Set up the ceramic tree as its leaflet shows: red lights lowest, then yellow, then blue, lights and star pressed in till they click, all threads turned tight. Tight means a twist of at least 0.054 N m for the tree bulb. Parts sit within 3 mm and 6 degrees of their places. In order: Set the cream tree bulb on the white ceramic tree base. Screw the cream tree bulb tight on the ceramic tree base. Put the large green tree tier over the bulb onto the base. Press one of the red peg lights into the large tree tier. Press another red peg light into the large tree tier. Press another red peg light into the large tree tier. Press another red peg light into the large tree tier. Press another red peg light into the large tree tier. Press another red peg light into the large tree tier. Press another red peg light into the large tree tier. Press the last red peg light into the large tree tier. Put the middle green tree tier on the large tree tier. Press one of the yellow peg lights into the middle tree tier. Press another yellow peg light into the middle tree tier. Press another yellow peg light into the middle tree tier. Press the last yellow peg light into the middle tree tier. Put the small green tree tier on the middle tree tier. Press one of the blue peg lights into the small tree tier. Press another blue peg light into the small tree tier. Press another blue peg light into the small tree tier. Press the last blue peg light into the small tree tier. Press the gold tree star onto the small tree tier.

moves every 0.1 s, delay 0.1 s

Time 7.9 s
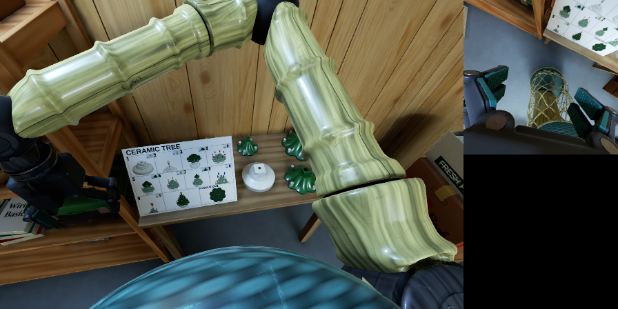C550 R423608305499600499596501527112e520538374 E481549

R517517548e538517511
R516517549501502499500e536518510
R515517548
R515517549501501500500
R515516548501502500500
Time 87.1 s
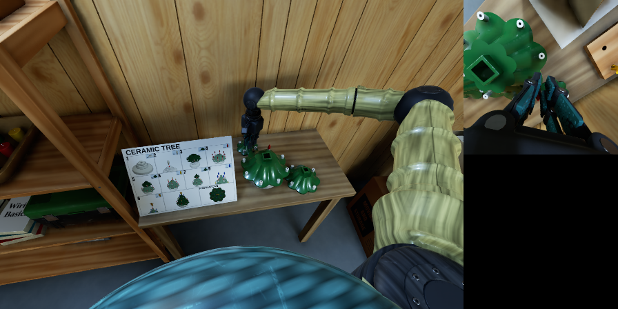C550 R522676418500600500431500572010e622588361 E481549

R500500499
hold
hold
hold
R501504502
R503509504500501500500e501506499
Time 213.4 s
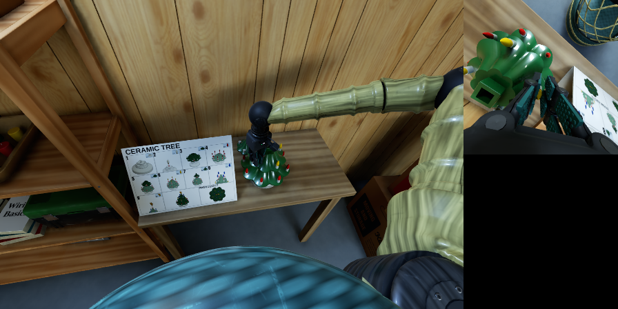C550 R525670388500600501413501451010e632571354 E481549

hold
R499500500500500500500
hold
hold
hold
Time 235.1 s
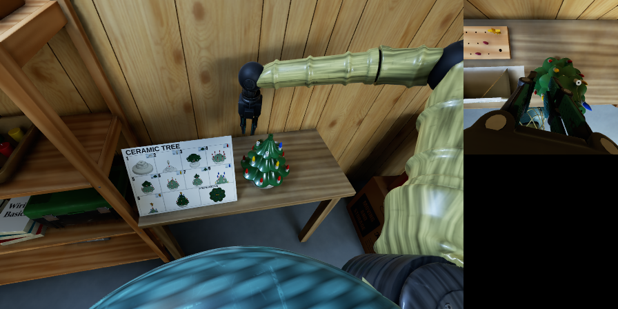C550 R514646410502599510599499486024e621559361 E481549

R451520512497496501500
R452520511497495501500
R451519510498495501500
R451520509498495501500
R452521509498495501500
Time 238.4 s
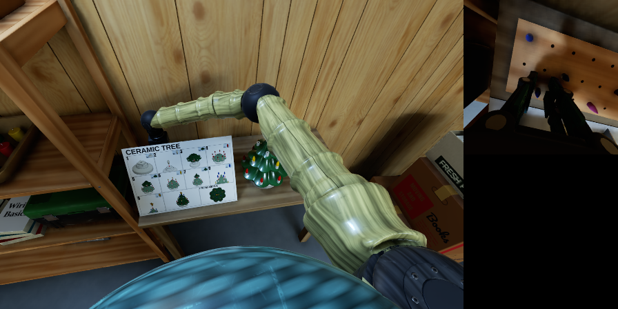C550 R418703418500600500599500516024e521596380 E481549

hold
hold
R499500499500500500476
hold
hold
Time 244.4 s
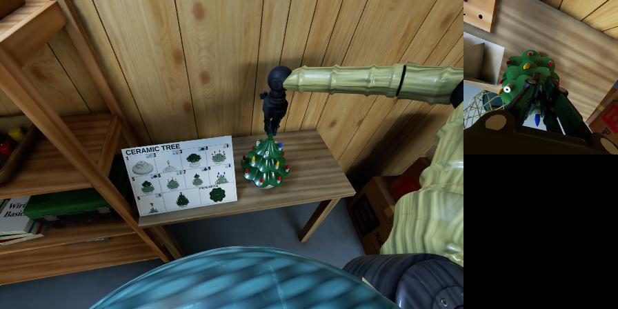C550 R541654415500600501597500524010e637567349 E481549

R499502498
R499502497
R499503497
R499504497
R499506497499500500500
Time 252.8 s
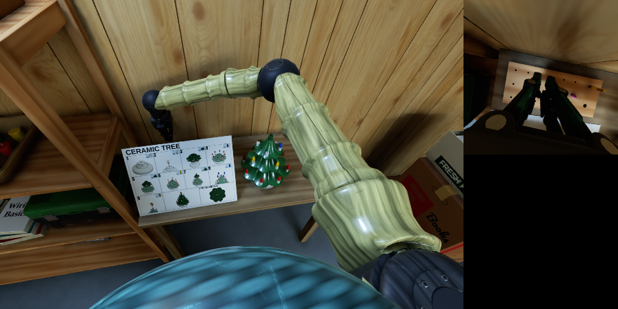C550 R427677433498598522600501506011e534579383 E481549

R549479490498505499500e550485501
R550479490498505500500e550485499
R550481490498505500500e550483496
R549480489498504499500e548485494
R549481488499505499500
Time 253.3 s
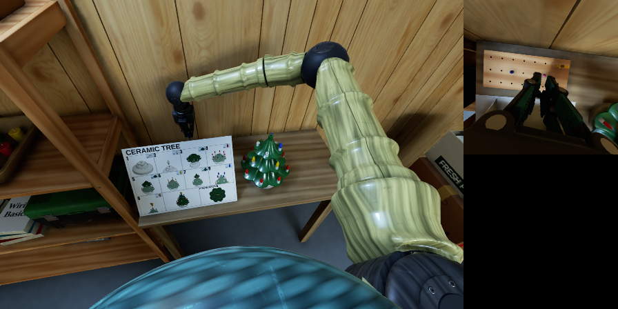C550 R454666427499598520600501497011e562569383 E481549

R550482487499505499500
R551484486499505499500
R550485486500505499500
R550485486500505499500e550494483
R550485486500505499500e549495481
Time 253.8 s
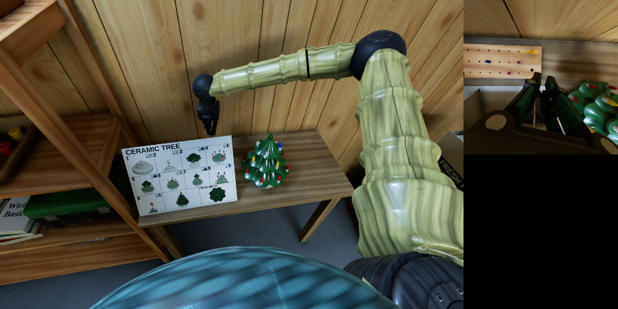C550 R481656420502598520599501488011e589561377 E481549

R550486486500505499500e547494479
R550486486500505499500
R550486485501506499500
R550485485501506499500
R547486487501505499500
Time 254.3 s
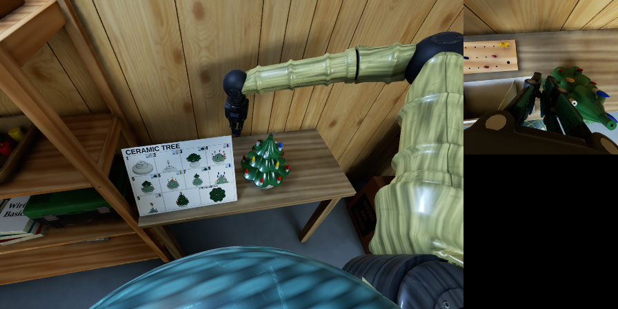C550 R508648412504598522598501479011e616559364 E481549

R542489489501504499500e536503474
R531493492500503499500e527505480
R521496494500502499500
R510498497
hold
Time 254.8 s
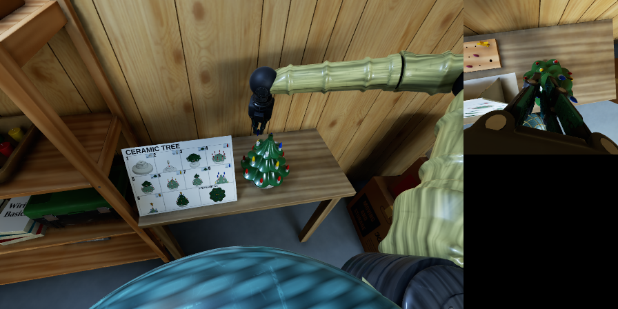C550 R527643406506597523596501473011e633560351 E481549

R500500500
hold
hold
R499504499500501500500
R499509498
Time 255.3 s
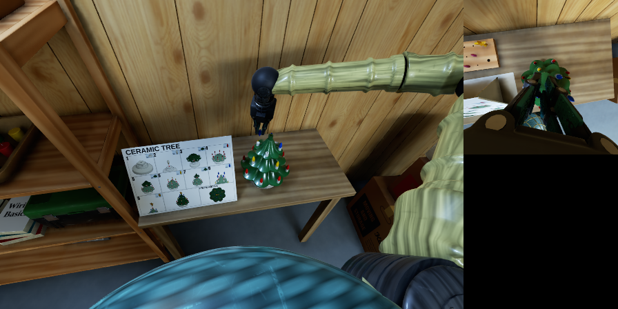C550 R529643406506597523596500472011e634560351 E481549

R499512499
R499513499
R499513499
R500512499
R500510500
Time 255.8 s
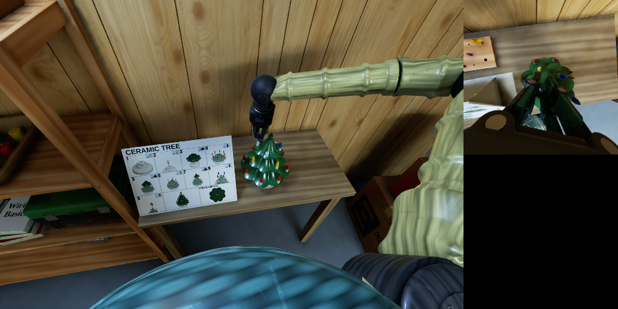C550 R528649406507597523596500471011e633561352 E481549

R499507500
R499504499
R500504499
hold
hold
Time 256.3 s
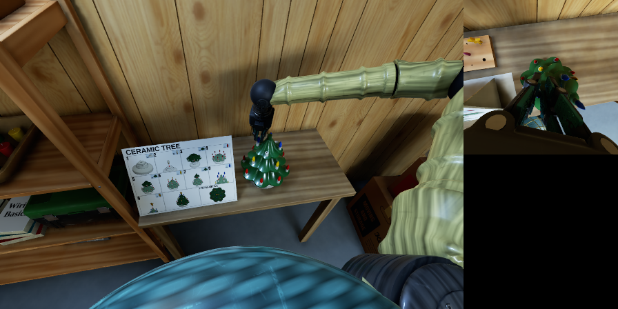C549 R528652406506597523596501472011e633562353 E481549

R501504499500501499500
R500503499
R500500499
R501498500
R500497500
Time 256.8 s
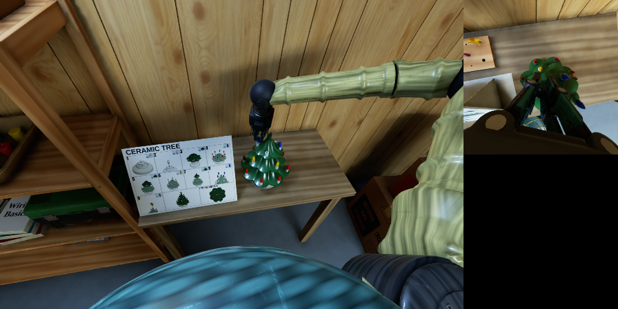C549 R528652406507597523596500471011e632562353 E481549

R499498500
R499502499
R499505499
R499504500
R500505500
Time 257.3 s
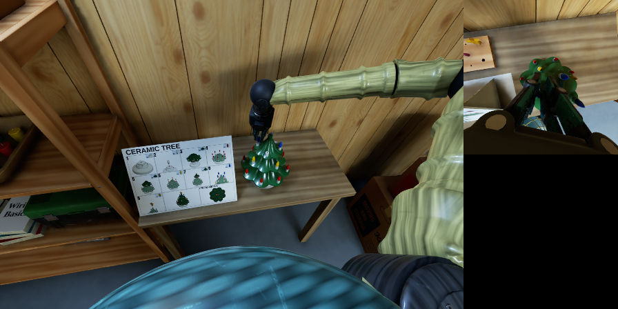C549 R528652406507597524596500471011e632562353 E481549

hold
R501504499
hold
hold
hold
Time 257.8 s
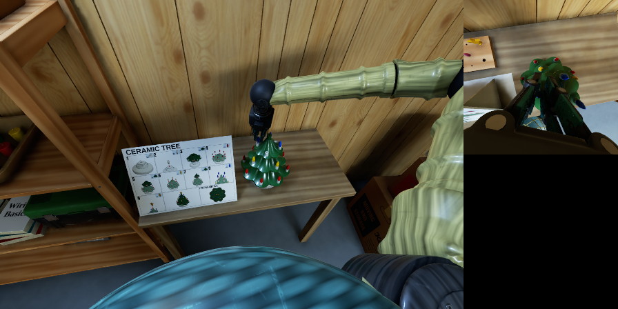C549 R528652406507597524596501471011e632562353 E481549

R501501500
R501499500
R500498500e503504499
R499497500e502502499
R500497499
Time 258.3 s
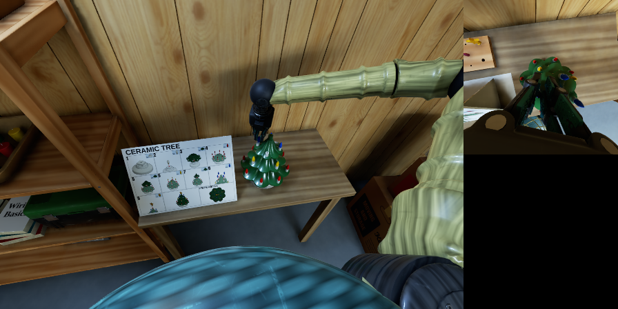C550 R528652406507597523596500471011e632563352 E481549

R500496499
hold
hold
hold
R499489500
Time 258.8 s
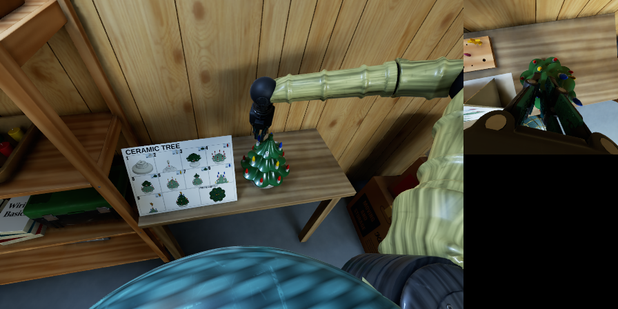C550 R528650406507597523596500471011e633562352 E481549

R499478500
R500480499
R500488499
R499495501
hold
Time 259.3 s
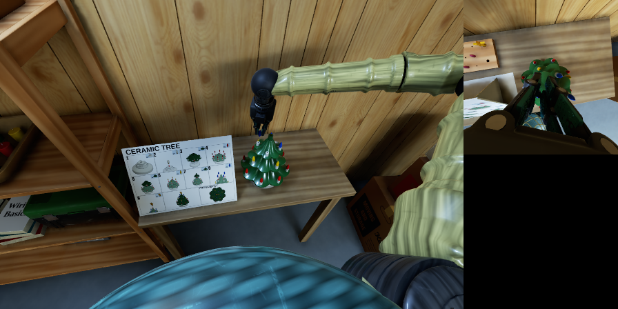C549 R529643406507597523596500471011e634559351 E481549

hold
hold
R500499499
hold
hold
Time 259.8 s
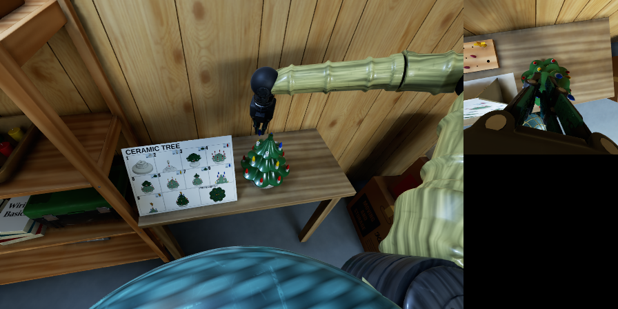C550 R528642406507597523596500471011e633559351 E481549

hold
R499499499
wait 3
R499504499500499500500
R499509499
R499512499500499500500
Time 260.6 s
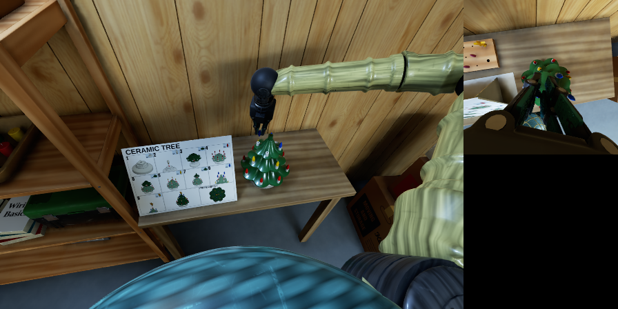C550 R528644406507597523596500471011e633559351 E481549

R499514500
R499514500
R500512499
R500509499e500507501
R499507499
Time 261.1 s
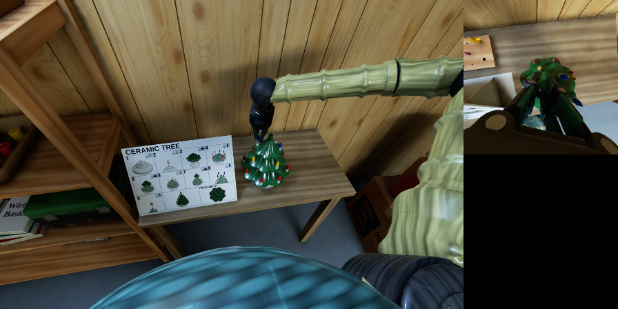C550 R528651406507597523596500472011e632561352 E481549

R499505500
R499503500
R500502500
R500502499
hold
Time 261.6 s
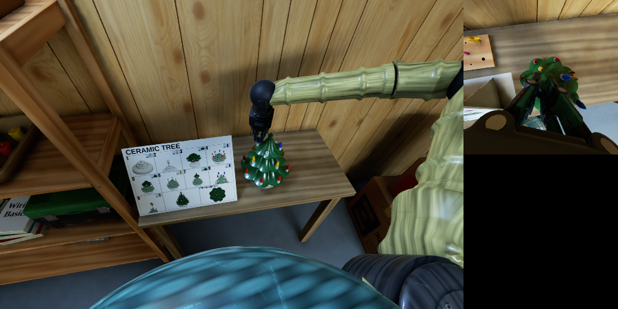C549 R528653406507597523596500472011e632563353 E481549

hold
R501501500
R502502499
hold
R502503499
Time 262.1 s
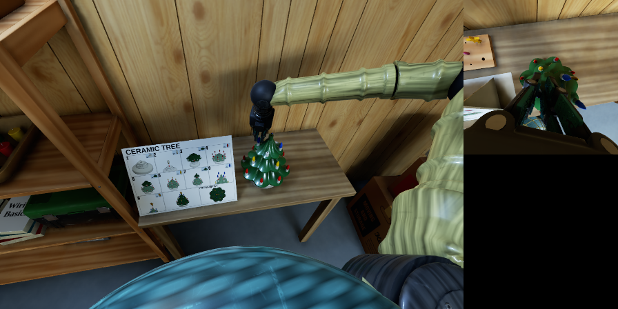C549 R528653406506597524596500472011e633563352 E481549

R502505499
R502507499
R502508499
R502509499
hold
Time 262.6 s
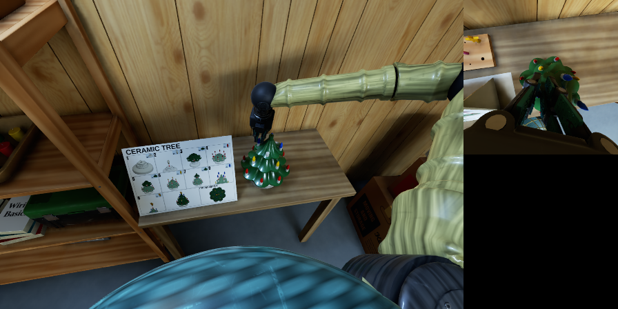C549 R529654406506597524596501472011e633563352 E481549

R502506499
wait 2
R501503500
R500500500
R499500500
R499500500500500500510
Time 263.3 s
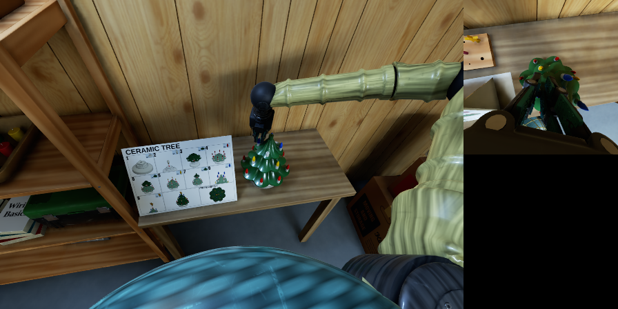C550 R528654405507597523596500472011e633563352 E481549

R499500500500500500507
hold
hold
hold
hold
R499488500
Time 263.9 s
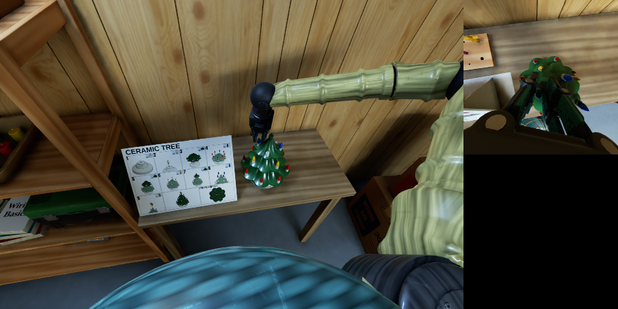C550 R528654406507597523596500472018e632563353 E481549

R499477500500501500506
R496472500500505500500
R492475502499510500500
R487483505498514500500e485494511
R484492506498517500500
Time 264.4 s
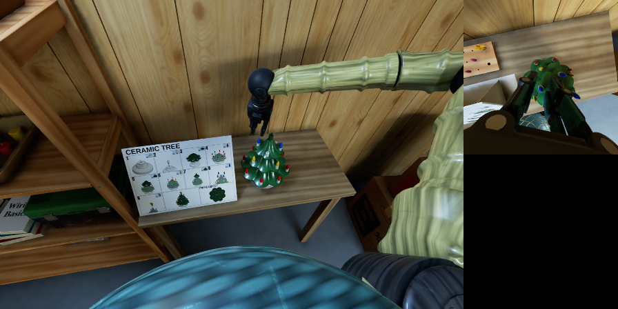C549 R526643407508597522593500462024e631559353 E481549

R481500507499518500500
R479503507499518501500
R477506507499517501500
R477508508499517501500
R476510508499518501500
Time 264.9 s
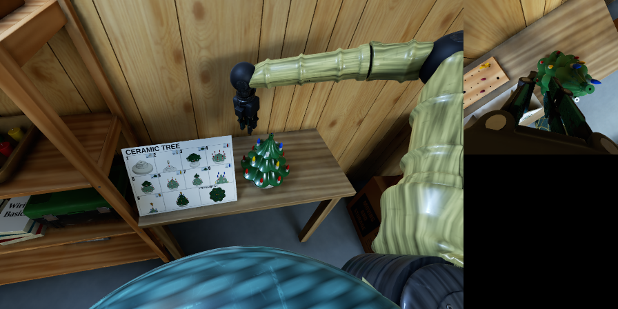C549 R515644411514598515575500434024e618557362 E481549

R476511508499518502500
R476511507499517502500
R477512506499517501500e474508514
R476513505500518501500e475509513
R476514504500518502500e475509512
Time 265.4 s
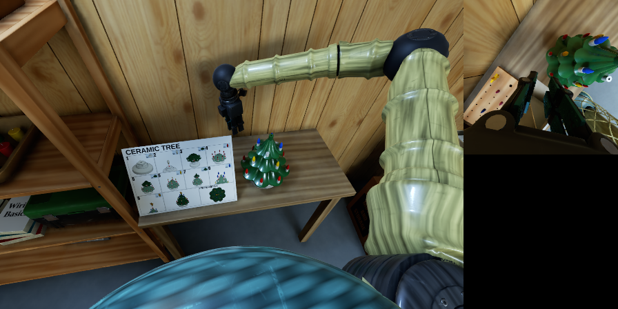C549 R502651415515598508548499412024e603559371 E481549

R476513504500517502500e478508510
R476513503500517502500
R475514503500517502500
R475514503500518502500
R475514502500518502500
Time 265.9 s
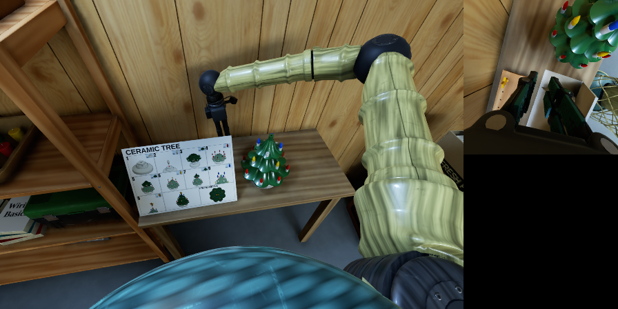C550 R489658417514599502516500401024e590564377 E481549

R475514502500517502500
R476515502500517502500
R476514502501518502500
R476514501501518502500
R475514501501517502500e479513505
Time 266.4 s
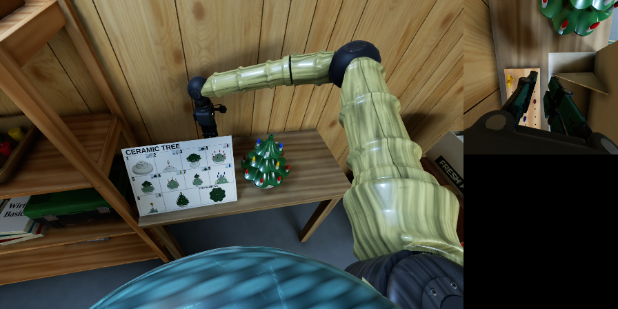C550 R476666418511599498482500402024e577569381 E481549

R475514501501517502500e478514505
R475515502501518502500e479513504
R475514502501518502500
R476514501501517501500
R476513502501517501500
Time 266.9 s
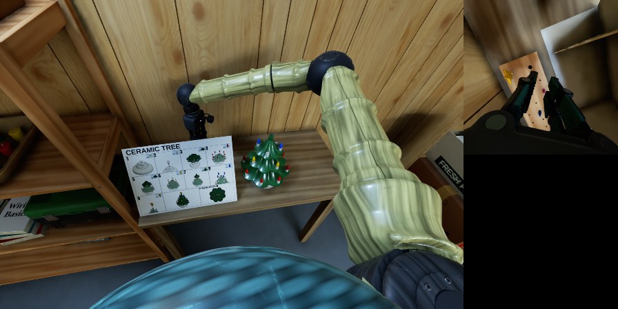C550 R462675420507600496450500413024e565576383 E481549

R475514501501518502500
R476515501502518502500
R476515502502517501500
R475514502501517501500
R475514501502517502500
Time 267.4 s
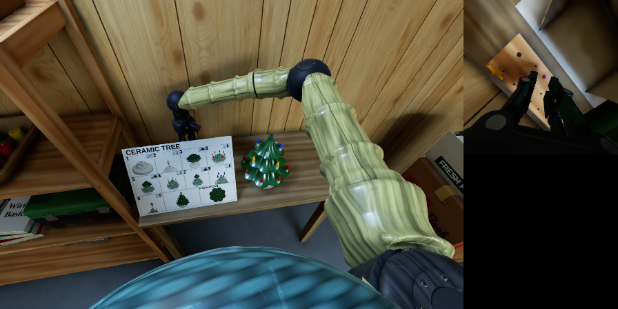C550 R449683421504600496424500435024e552581384 E481549

R476514501502517502500
R476514502502518501500
R476514502502518501500
R475514501502517501500
R478513501502516500500
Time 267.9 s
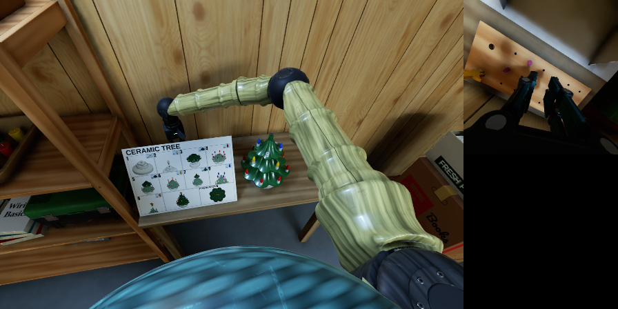C550 R435691422501600498407500464024e540587383 E481549

R480512501502514500500
R485509501501511501500
R490505500501507501500
R495502500
R499500500501501500500
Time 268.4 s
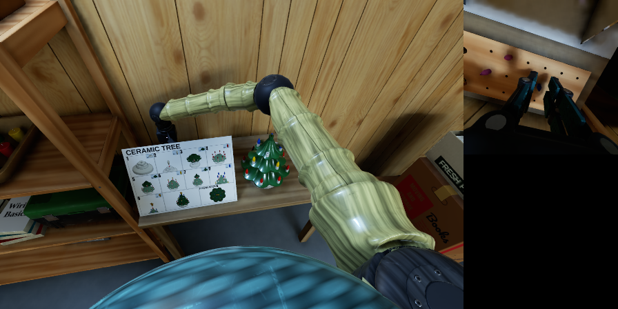C550 R427696423500600500401500484024e530591382 E481549

hold
hold
R500509500
R499518500
R499521500499500500500
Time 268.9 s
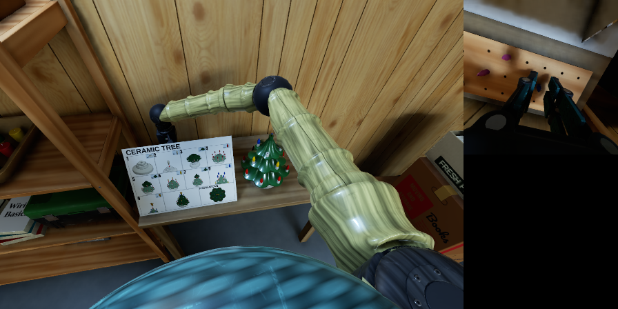C549 R427699423500600500401500484024e529592382 E481549

R499516500
R500509499
hold
hold
R500500500501500500476
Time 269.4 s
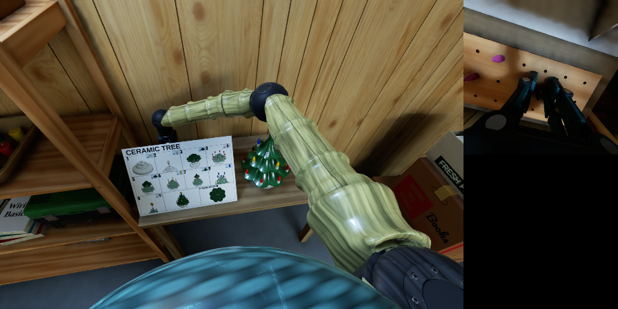C549 R427704423500600499401500484024e527597381 E481549

hold
R500500500500500500500
hold
hold
hold
hold
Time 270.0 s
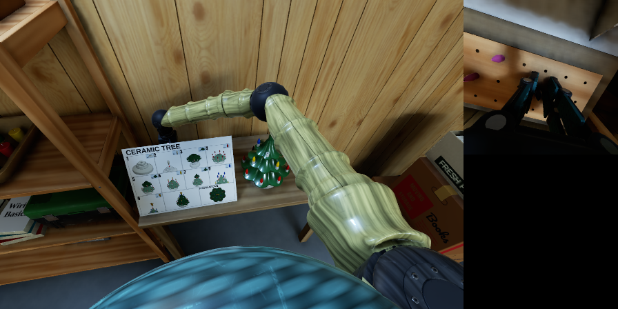C550 R427705423500600500401500484012e527597381 E481549

hold
hold
hold
R500488499
R501476499e509489503
R507466499
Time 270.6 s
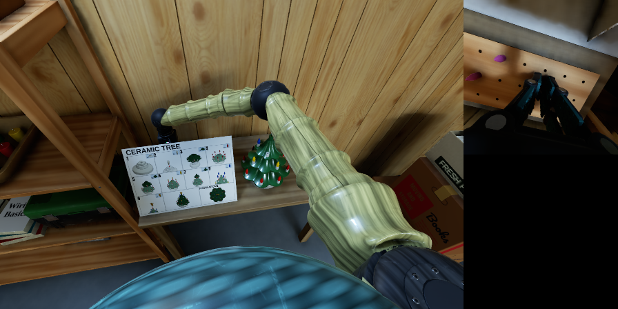C550 R427701423500600500401500484010e528595381 E481549

R516463498
R528464498499499500500
R539469496
R545473495499499500500
R546475495
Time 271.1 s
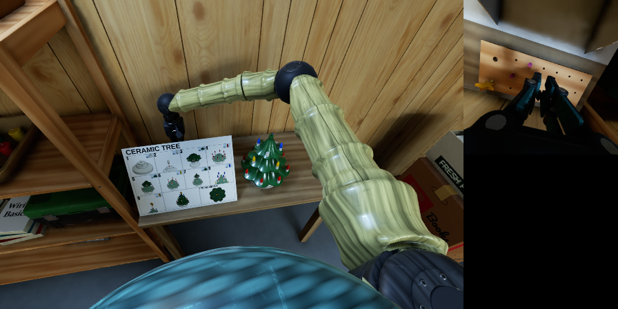C550 R441683421499600501401500483010e544583384 E481549

R547477495499499499500
R547477495
R547477495499499499500
R547477494499498500500
R547477494e549488489
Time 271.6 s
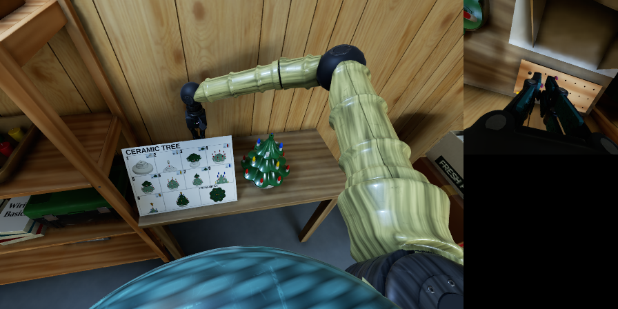C550 R466670418500600500402500481010e570572382 E481549

R548478494499499499500e548490487
R548478494499499499500
R547478492499498499500
R546478489
R546480486500499499500
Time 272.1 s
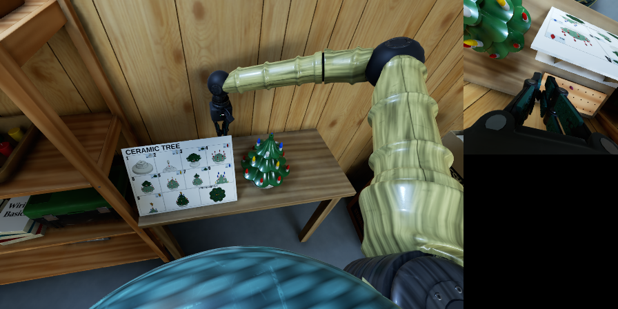C550 R491657414499600500402499478010e596565374 E481549

R544481481
R542481475499499500500e544496475
R540483471e544499473
R539485468499499499500e544500471
R539488467499499499500e541502470
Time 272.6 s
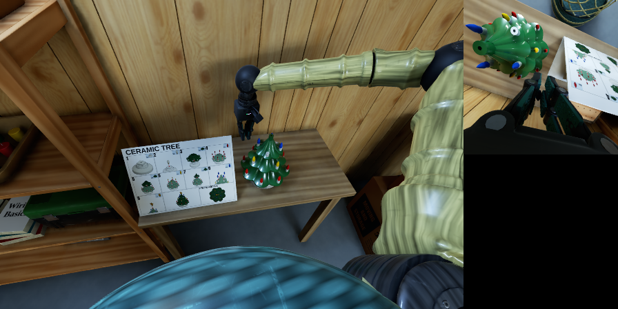C550 R515647402499600501403499477010e621561361 E481549

R538491467e540504468
R535495468e536507469
R532498472
R524501479
R516502486
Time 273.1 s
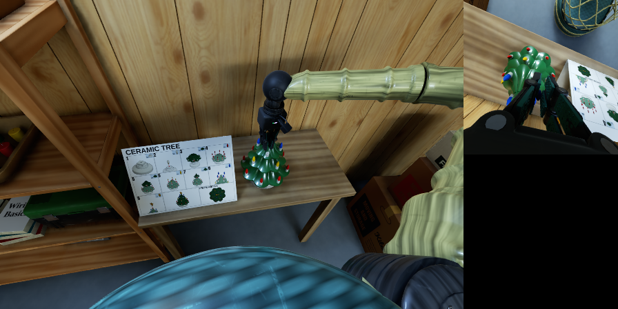C549 R533644385499600501403499476010e642564343 E481549

R508501493
hold
hold
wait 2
R499503502
R499508505
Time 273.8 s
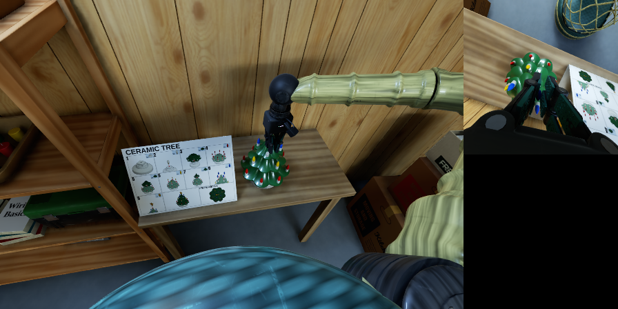C550 R537644383500600500403500476010e646565339 E481549

R499512505
R499514503
R499513501
R499512500
R500510500
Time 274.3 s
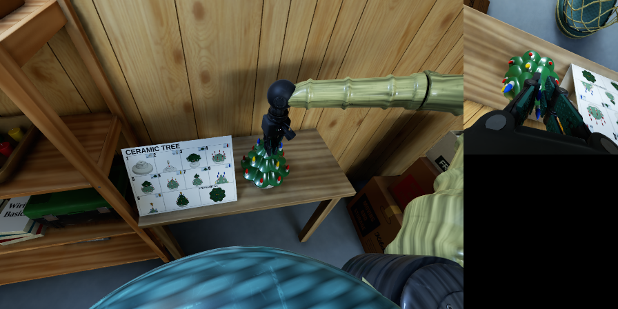C550 R536651385500600500403500476010e645566341 E481549

R500507499
R499504499
R499503499
hold
hold
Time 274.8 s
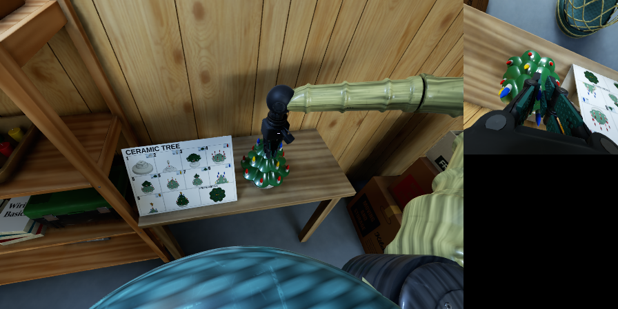C549 R536654385500600500403500476010e644567342 E481549

hold
R500502501
R500502502
R500502503
R500503502
